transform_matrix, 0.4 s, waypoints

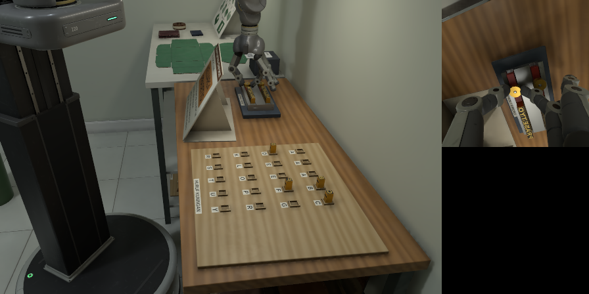R 363 542 886, 1 0 -100, 98 20 1, 18, tips 0 -23 175, 30 102 174, 0 19 178, -30 101 174. Base. Camera 842 -622 1372, -38 76 -53, 89 45 0
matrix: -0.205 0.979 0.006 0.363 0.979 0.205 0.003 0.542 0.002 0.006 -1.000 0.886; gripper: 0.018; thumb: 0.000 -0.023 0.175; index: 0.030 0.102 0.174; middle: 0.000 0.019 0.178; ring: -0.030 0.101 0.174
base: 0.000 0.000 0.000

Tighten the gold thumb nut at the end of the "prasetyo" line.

matrix: -0.304 0.953 -0.001 0.365 0.953 0.304 -0.005 0.539 -0.005 -0.002 -1.000 0.886; gripper: 0.024; thumb: 0.000 -0.026 0.176; index: 0.030 0.103 0.173; middle: 0.000 0.022 0.178; ring: -0.030 0.100 0.174
base: 0.000 0.000 0.001
